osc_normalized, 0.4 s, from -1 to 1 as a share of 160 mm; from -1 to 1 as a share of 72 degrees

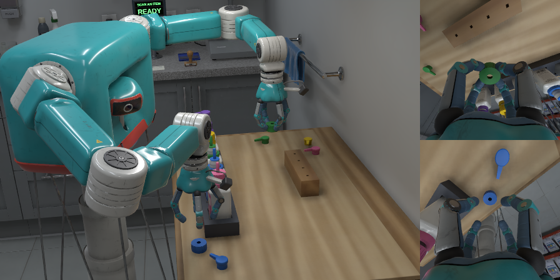R 330 -196 103, 0 -1 -100, -95 -31 0, 54, tips 0 -34 123, 33 0 123, 0 34 123, -34 0 123. L 460 179 187, 1 -1 -100, 61 -79 1, 29, tips 0 21 122, 22 0 122, 0 -22 122, -21 0 122. Base. Camera 609 -1228 730, -21 90 -38, 98 21 -5

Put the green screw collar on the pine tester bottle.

[-0.002, -0.015, -0.220, 0.000, 0.000, 0.000, 0.15, 0.000, 0.000, 0.000, 0.000, 0.000, 0.000, 0.000, 0.000, 0.000, 0.000, 0.000, 0.000, -0.416, -0.319, 0.156, -0.002, 0.002, 0.454, 0.77, 0.000, 0.000, 0.000, 0.000, 0.000, 0.000, 0.000, 0.000, 0.000, 0.000, 0.000, 0.000, 0.000, 0.000, 0.000]
